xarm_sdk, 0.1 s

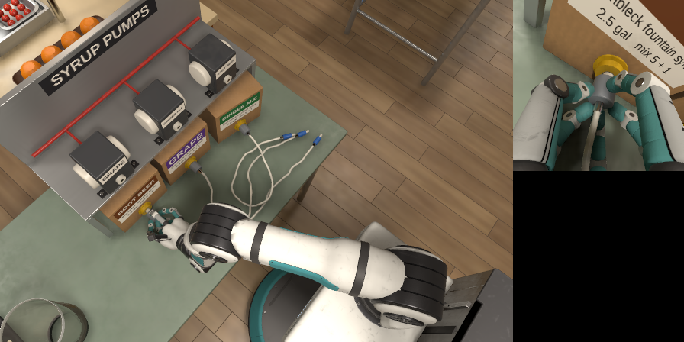R 672 168 43, 88 -1 -47, -15 -95 -27, 22, tips 0 -22 146, 28 -9 147, 10 18 146, -9 12 143, -14 -2 143. Base. Camera 245 256 1321, 21 -31 -93, -77 -64 4
arm.set_servo_cartesian([671.6, 167.7, 42.5, -150.0, -57.1, -35.1])
arm.set_gripper_position(121)
arm.move_thumb(0.0, -22.1, 146.4)
arm.move_index(27.6, -9.3, 147.1)
arm.move_middle(10.5, 17.8, 145.7)
arm.move_ring(-9.3, 11.7, 143.3)
arm.move_little(-14.5, -2.0, 143.1)
base.move(0.0, 0.0, 0.0)

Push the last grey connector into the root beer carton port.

arm.set_servo_cartesian([675.9, 168.1, 42.8, -149.8, -57.1, -35.2])
arm.set_gripper_position(38)
arm.move_thumb(-1.0, -16.5, 144.1)
arm.move_index(22.7, -6.7, 145.2)
arm.move_middle(8.7, 8.1, 141.0)
arm.move_ring(-9.3, 10.7, 143.4)
arm.move_little(-13.5, -4.0, 143.1)
base.move(0.1, 0.0, 0.0)
